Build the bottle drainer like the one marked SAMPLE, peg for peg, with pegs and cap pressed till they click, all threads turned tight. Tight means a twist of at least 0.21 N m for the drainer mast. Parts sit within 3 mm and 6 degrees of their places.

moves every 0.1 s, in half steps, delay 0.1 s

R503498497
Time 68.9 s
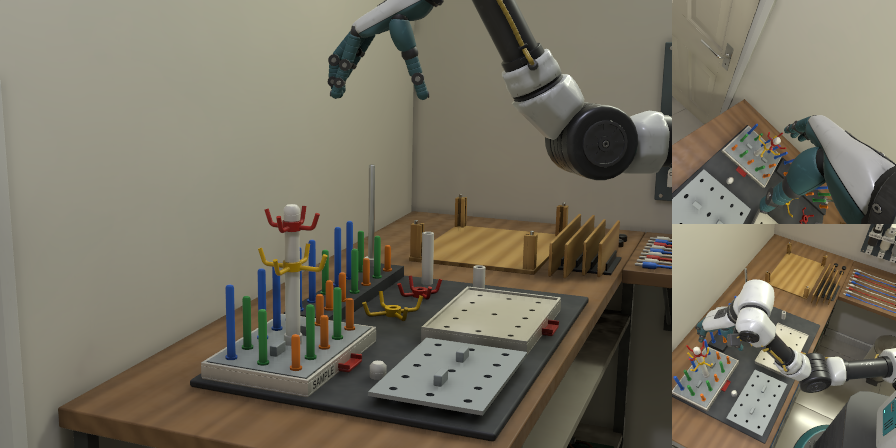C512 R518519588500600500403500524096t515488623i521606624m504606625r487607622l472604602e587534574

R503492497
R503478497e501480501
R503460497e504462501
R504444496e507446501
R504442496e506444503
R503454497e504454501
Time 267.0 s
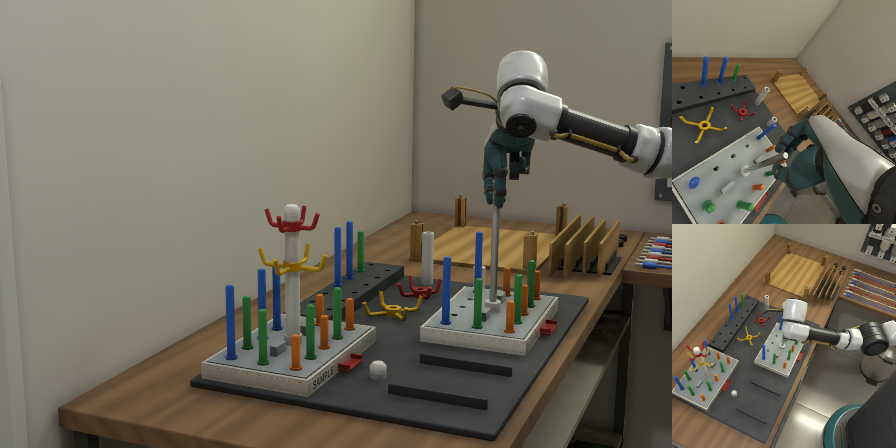C512 R569568648501600500494500600015t515532624i524562626m506561625r490539564l479539557e645544615

R504498498501408501500
R506496500500406500500
R503496500500406500500
R503496500500406500500
R503496500500406500500l501500501
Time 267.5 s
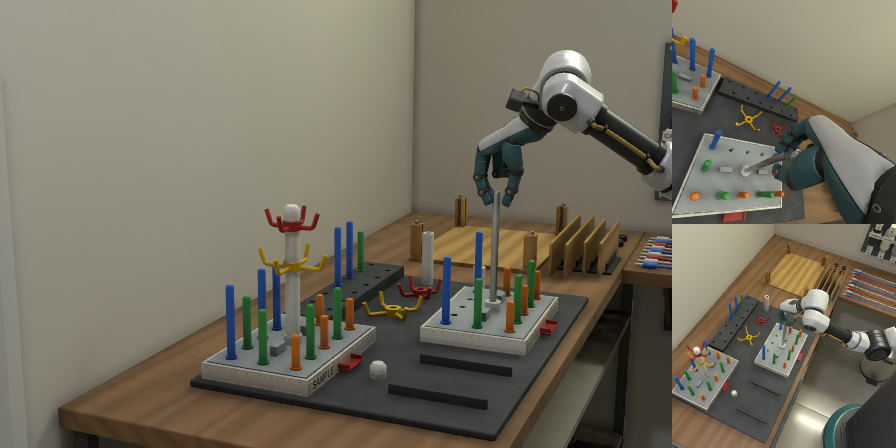C512 R570568648500600500424500565015t515532624i524562626m506561625r490540566l478539559e655560619

R503496500500406500500
R503496500500406500500
R503498500500406500500
R503496500499406501500
R501494499499406501500
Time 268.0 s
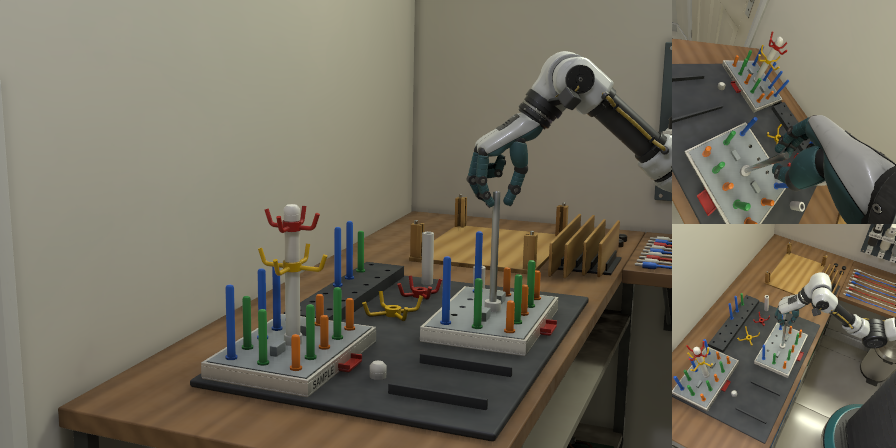C512 R570568649500600501402500481015t515532624i524562626m506561625r490540566l479539560e658562638

R503496500499406499500
R500496500499406499500
R500496500499406499500
R501496499500408500500
R501496499500420500500
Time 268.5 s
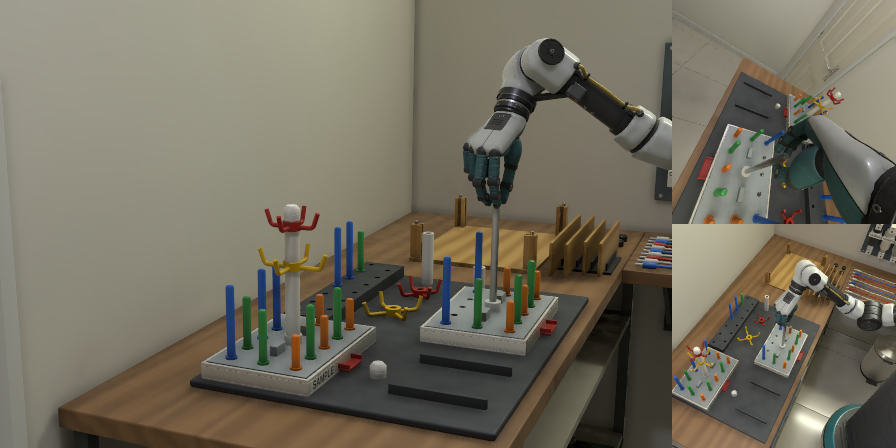C512 R569568649500600500446500416015t515532624i524562626m506561625r490540566l479539560e650547648

R501496499500434500500
R501496499500444500500
R504494498500456500500
R506494497500476500500
hold
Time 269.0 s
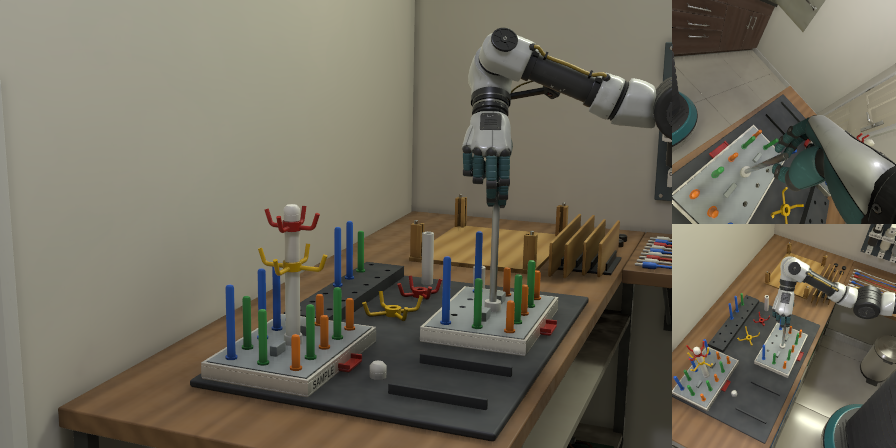C512 R569568649500600500487500401015t515532624i524562626m506561625r490540566l479539560e642529646

hold
R503496497
hold
hold
Rt500504501i500495500m500496501
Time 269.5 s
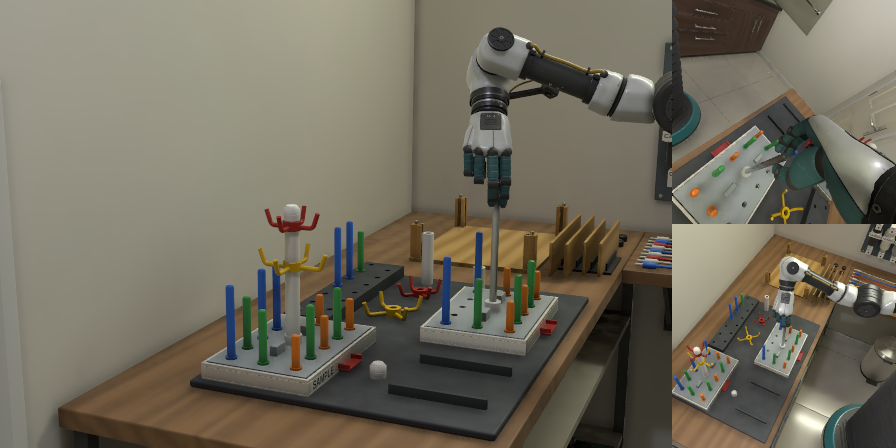C512 R569568649500600500487500401015t515532624i524562626m506561625r490540566l479539560e642529646

Ri500494500
Rt500505500i500494500m500495500
Rt500507499i500494499m500494499
Rt500506499i499493499m500499499
Rt500504499i499498499m500498499
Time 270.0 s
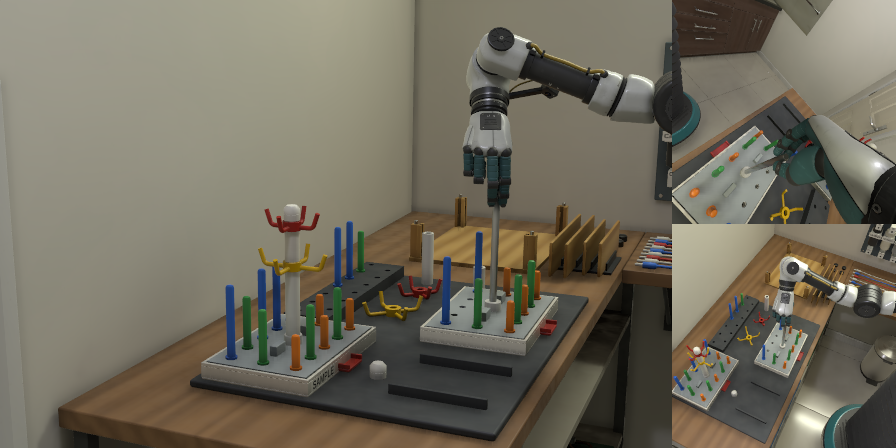C512 R569568649500600500487500401005t515537625i525555626m506557626r490540566l479539560e642529646

Rt501510496i498496498m500495497r500500498l500500498
Rt501513495i498495498m500493497r500500497
R504496498500502500500l501500497
R504496498500518500500i499494498m499493497r500500497l501500497
R504496498501538501500r500500497
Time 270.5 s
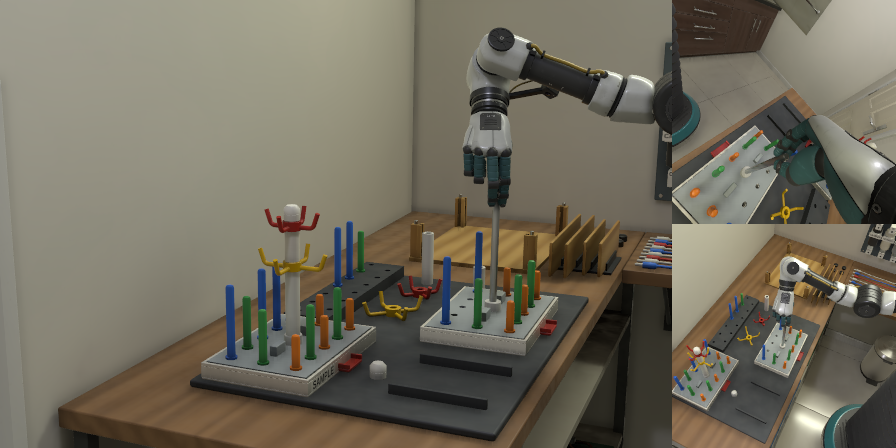C512 R569568649501600500486500401003t515538624i524555626m507557626r490540563l479539557e642529646

R506496497501552501500i499493497r500500497l500500498
R506496497500564500500t502512496m500492497r500500497l500500498
R504496496499574501500t503511496i498495498l500500498
R504496496500582500500r500501497l500501498
R504496496500584500500m499492496l500501498
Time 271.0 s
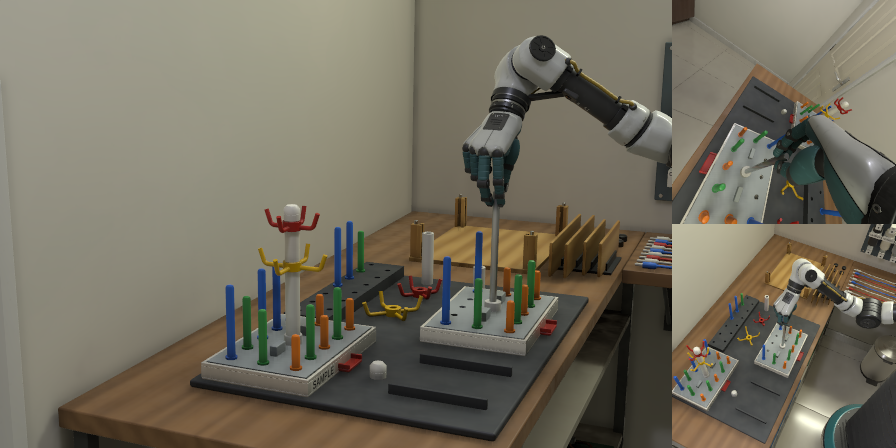C512 R569568649500600500438500421002t513538624i524554625m507557626r490540559l479539554e651548648

R504496496500586500500t504511496
R504496496500586500500r499501499l500501499
R503496497500586500500l500501499
R503496497500584500500t505512496i499494498m500491496r500502499
R503496497501586499500l500501499
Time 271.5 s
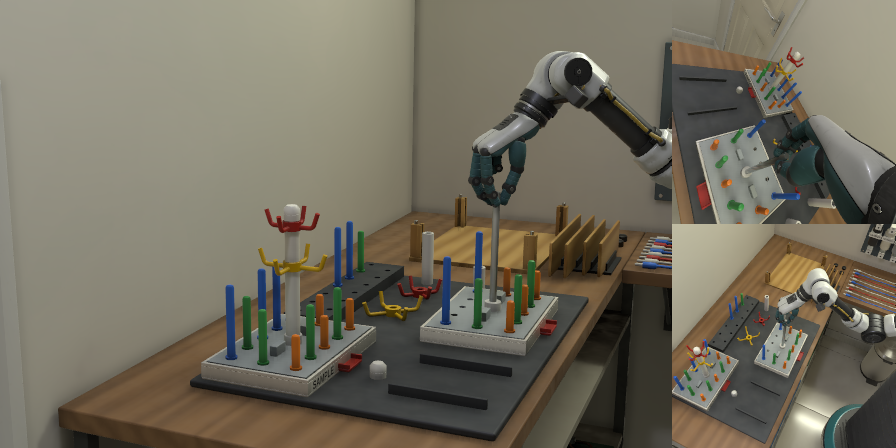C512 R570568649500600499400500491002t514539624i524554625m506557625r490541556l478541551e658563637

R503494497501586499500t505511496m500492496
R504494496501586499500t504513496m499491496
R504496496501584499500t504515495i497493497m499490495
R503496497501584499500i497492497m499489495r499501500
R503494497501586499500
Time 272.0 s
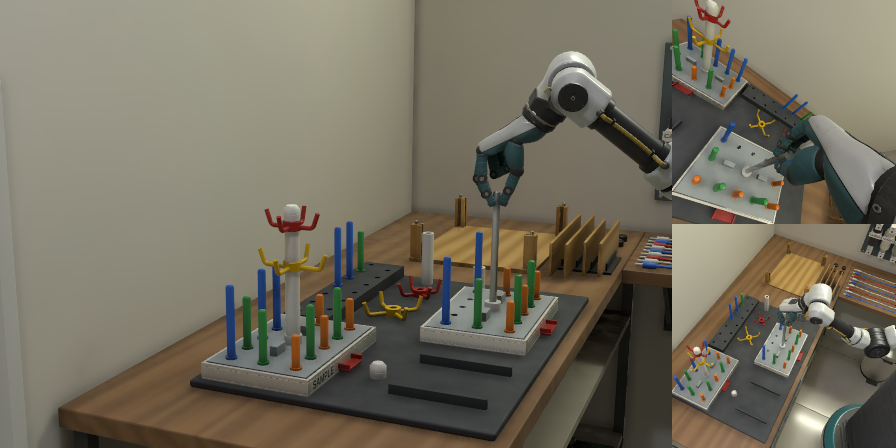C512 R570568648500600499420500560002t515539624i524555625m506557625r490543556l478542551e656561621

R503494497501586499500i498490496
R503496497501586499500t504515494
R503496497501586499500
R501494499501586499500t504514495i497492497m500491496
R501494499500582500500t501511496i497494498m500495498
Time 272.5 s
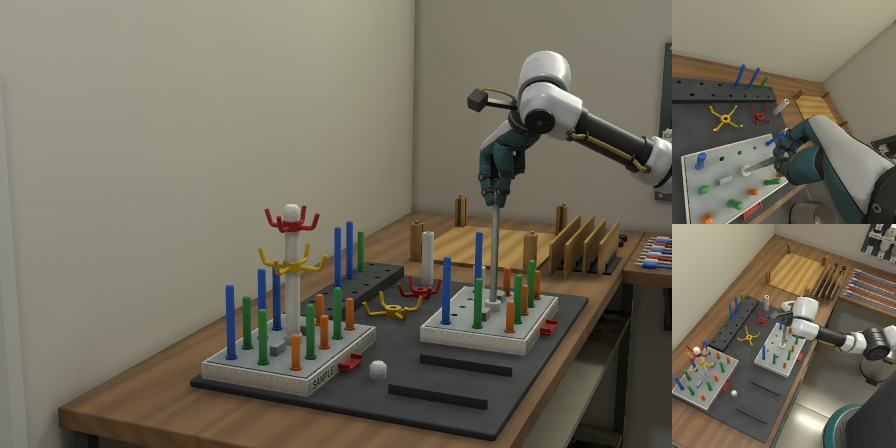C512 R569568648500600500475500597000t515540624i525554625m506555625r490543556l478542551e650553615

R501494499500578500500
R503494500500562500500
R504494498500534500500
Rt502513495i498492497m500494497
Rt502515495
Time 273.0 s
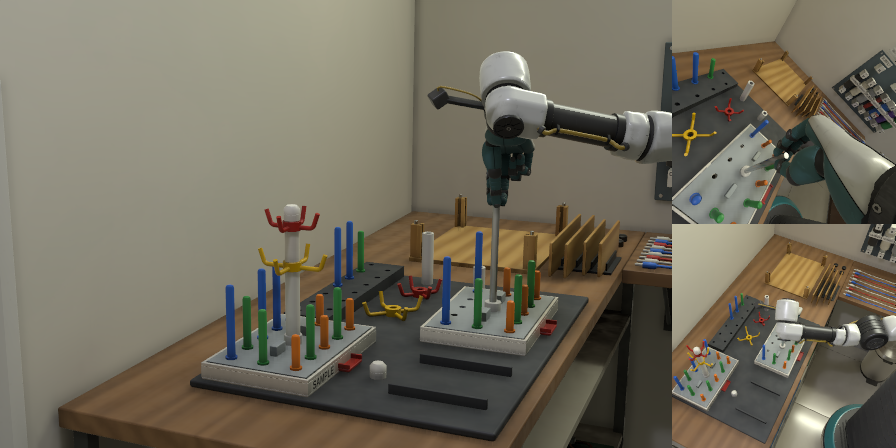C512 R569568648500600500524500597001t515539624i524555626m506555625r490543556l478542551e641536616

Rt503516494i497491497m500493496
Rt502513495i498493497m500494497
Rt501505498i499497499m500498499
Rt500499500i500501500m500501500
Rt500497500i500503500m500503500
Rt500495500i500505500m500505500
Rt500494500i500506499m500506500r500500503l500499501
Rt500496500i499505499r500498506l501498505
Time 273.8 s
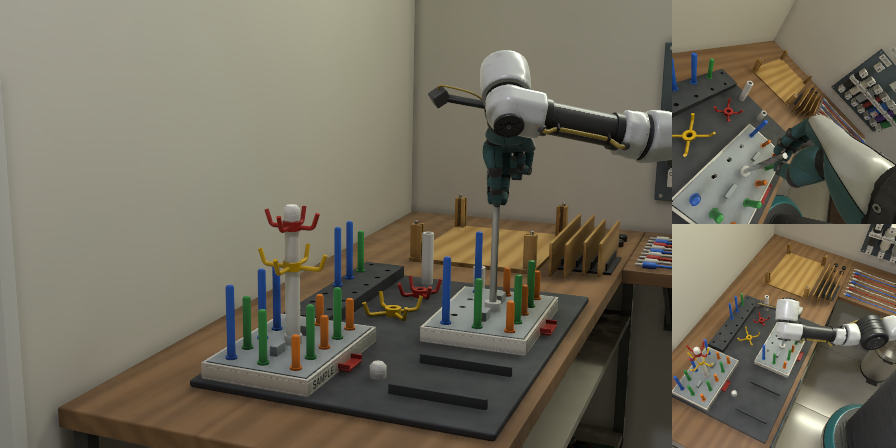C512 R569567648500600500524500597010t515535624i525559626m506559625r490543556l478542551e641536616

Ri499502500r501496505l500498504
R501498499501496501500r500498505l501498506
R501498499501472501500m501500500r500501503
R503498497500444500500i500499500r500501503l501500504
R506498497500424500500r500500502l500500502
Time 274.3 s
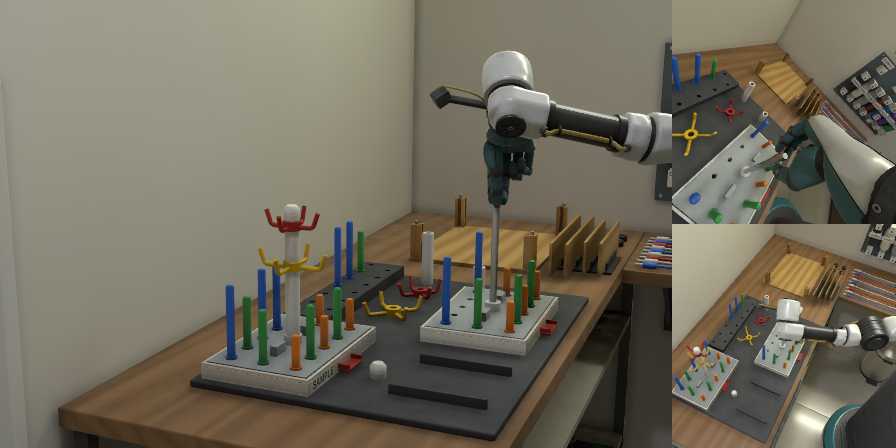C512 R569568648500600500512500599016t515532624i524562625m506562625r490541564l479539558e644542615

R507496498500414500500
R506498497500408500500r500499501
R503496500500406500500
R503496500501406501500
R504496501501406501500
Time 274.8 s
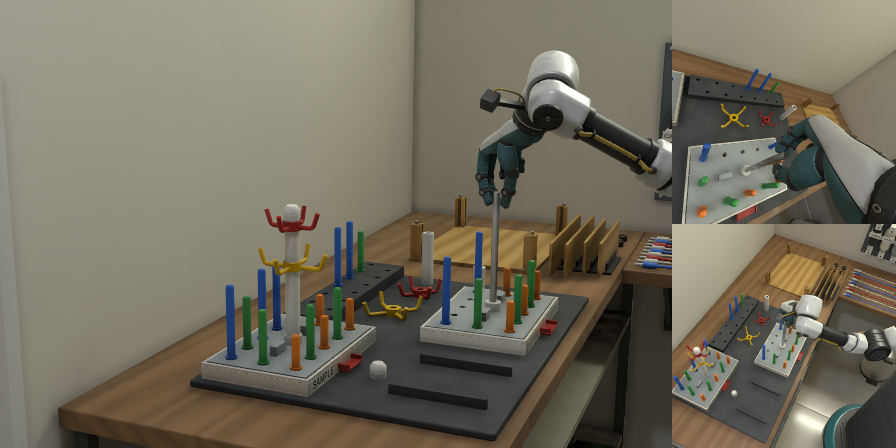C512 R570568648500600499440501580015t515532624i524562625m507562625r490540566l478539559e654559618

R504498498500406500500
R503496500500406500500
R503494500500406500500
R503496500500406500500
R503496500500406500500
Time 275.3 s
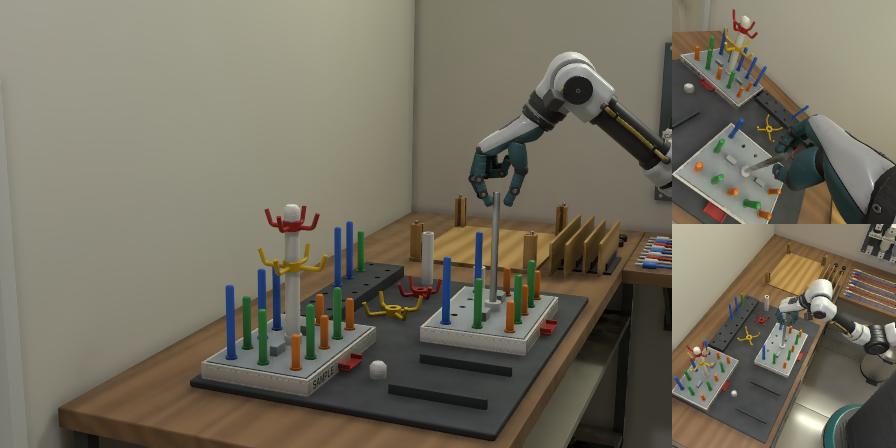C512 R570568649500600500401500512015t515532624i524562625m507562625r490540566l478539559e658563633

R500496500499406501500
R501496499499406499500
R503496500499408499500
R501496501499408499500
R500496500500408500500
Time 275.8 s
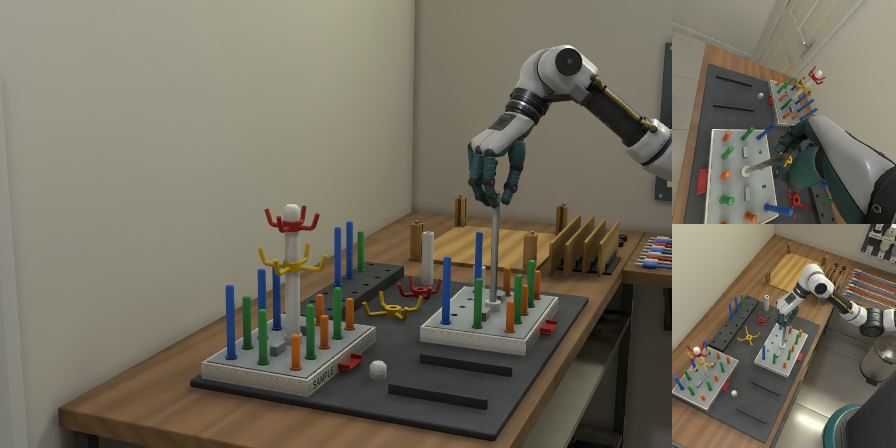C512 R570568649500600501418501442015t515532624i524562625m507562625r490540566l478539559e655556646

R501496499499416501500
R501496499499430501500
R501496499500440500500
R503494497500448500500
R504494496500466500500
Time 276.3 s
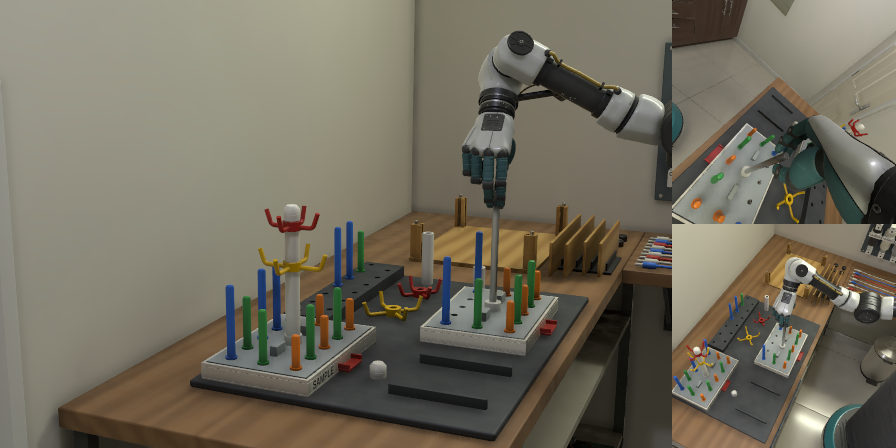C512 R569568649500600500472500404015t515532624i524562625m507562625r490540566l478539559e645537647

hold
hold
R504496498
hold
Rt500504500i500495500m500495500
hold
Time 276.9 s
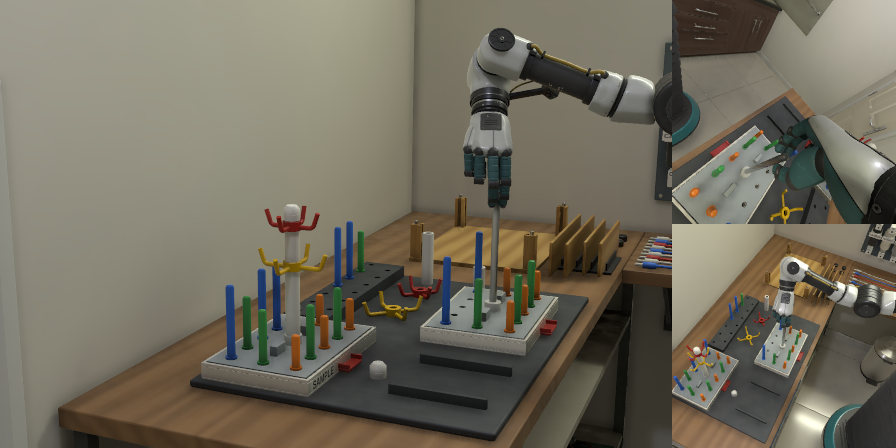C512 R569568649500600500487500401015t515532624i524562625m507562625r490540566l478539559e642529646

Rt500504500i500494500m500495500
Rt500504501i500494500m500499500
Ri500494500
Rt500501499i499498499m499498499
Rt501507497i498497498m499494498r500500499l501500499
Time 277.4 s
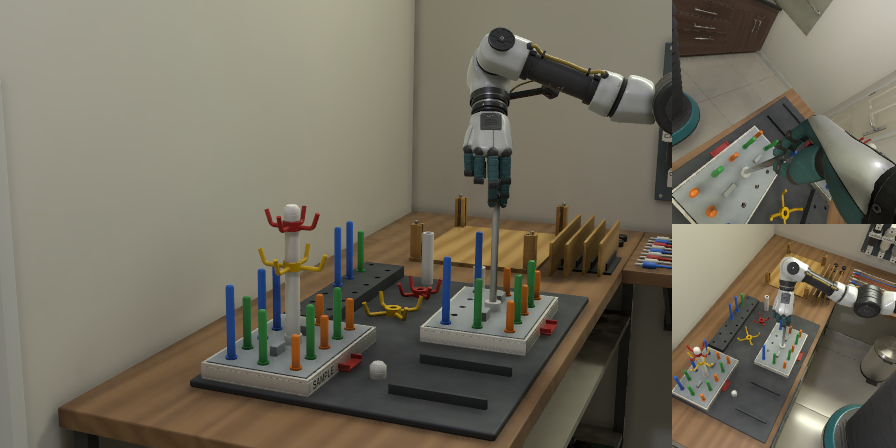C512 R569568649500600500487500401005t515536625i525555626m507559626r490540566l478539559e642529646

Rt502512495i498494497m499491496r500500497l501500497
R503496497500512500500t502511496m500493497
R504496498500532500500r500500497
R506496497500546500500t501510497r500500497l501501497
R506496497501556501500
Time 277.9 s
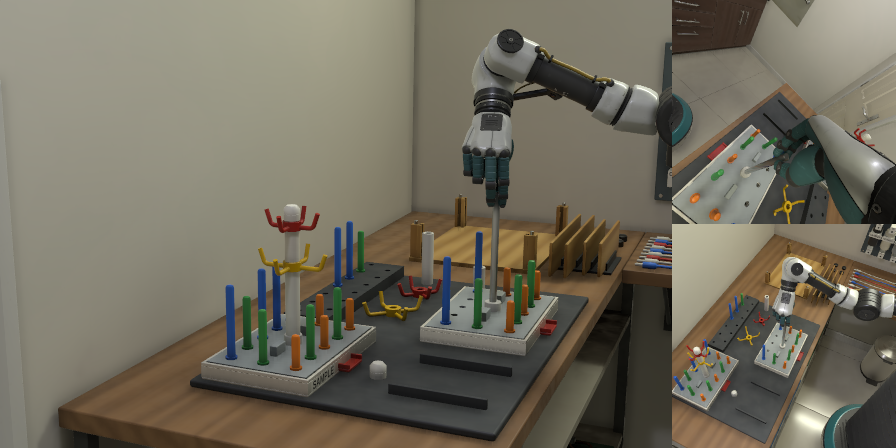C512 R569568649500600500470500405003t514538624i524554625m506557625r490540562l479539556e645538648

R506496497500570500500i498495498r500500497
R506496497500580500500r500501497l500500498
R504496498500584500500t503510496m499493497l500500498
R503496497500584500500t504512495i498494497m499491496r500501498
R503496497500586500500t504511496i499494498m499492496r500501498l500501499
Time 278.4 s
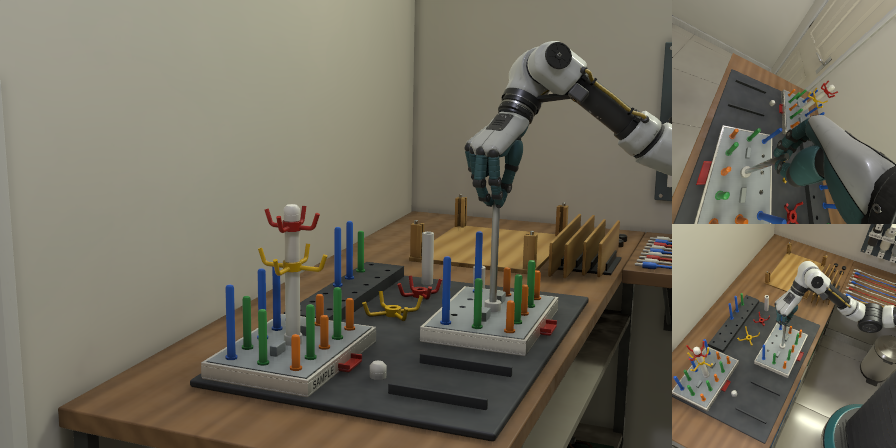C512 R570568649500600500422500438003t513538623i524554625m506558626r490541558l479540553e654554647

R503494497500586500500t504510497m500492497l500501499
R503494497501586499500m500493497r499501499
R503494497501584499500t503510497r499501499l500501499
R504496496501586499500
R504496496501586501500t503511496i498493497m500492496r500501499
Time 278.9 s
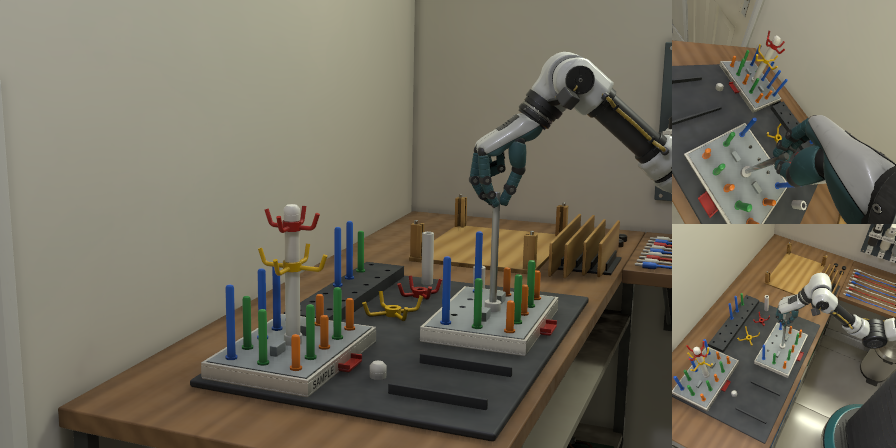C512 R570568648500600499401500515002t514539623i525554625m506557625r490542556l478542551e658563631

R503496497503584500500t503513496i497492497m500491496
R503496497501584499500t504514495i497491497m499490496
R503494497501586499500
R503496497501586499500
R503496497501584499500t504515494i497490496m500490495
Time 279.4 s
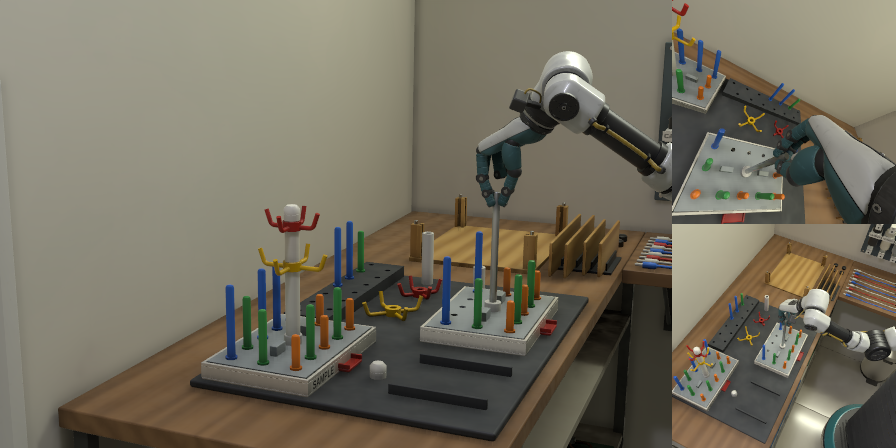C512 R569568648500600500437500578001t514539624i524554626m505556625r490543556l478542551e654559618

R504494498500584500500
R504494498500586500500
R504494498500584500500
R504494498500580500500
R504494498500572500500
